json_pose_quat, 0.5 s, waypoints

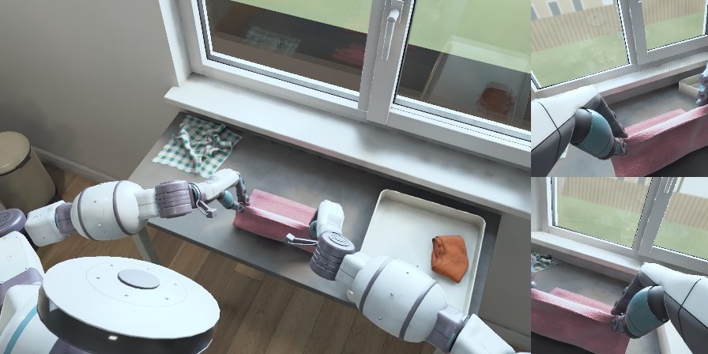R 672 -86 115, 21 34 -92, 98 0 22, 0, tips 21 45 154, 30 65 156, 6 66 153. L 665 130 111, 20 -34 -92, -98 0 -21, 0, tips 20 -44 155, 30 -63 155, 6 -65 154. Base. Camera -31 -322 1315, 53 29 -80, 42 -91 -4
{"right": {"position": [0.672, -0.086, 0.115], "rotation": [0.046, -0.680, -0.704, -0.198], "gripper": 0.000, "thumb": [0.021, 0.045, 0.154], "index": [0.030, 0.065, 0.156], "middle": [0.006, 0.066, 0.153]}, "left": {"position": [0.665, 0.130, 0.111], "rotation": [0.048, 0.680, -0.704, 0.199], "gripper": 0.000, "thumb": [0.020, -0.044, 0.155], "index": [0.030, -0.063, 0.155], "middle": [0.006, -0.065, 0.154]}, "base": [0.000, 0.000, 0.000]}

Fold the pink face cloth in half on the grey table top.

{"right": {"position": [0.725, -0.083, 0.075], "rotation": [0.183, -0.706, -0.681, -0.066], "thumb": [0.023, 0.065, 0.148], "index": [0.029, 0.052, 0.150], "middle": [0.006, 0.065, 0.152]}, "left": {"position": [0.719, 0.132, 0.071], "rotation": [0.184, 0.704, -0.683, 0.070], "thumb": [0.023, -0.067, 0.148], "index": [0.029, -0.055, 0.151], "middle": [0.006, -0.060, 0.153]}, "base": [-0.001, 0.000, 0.000]}
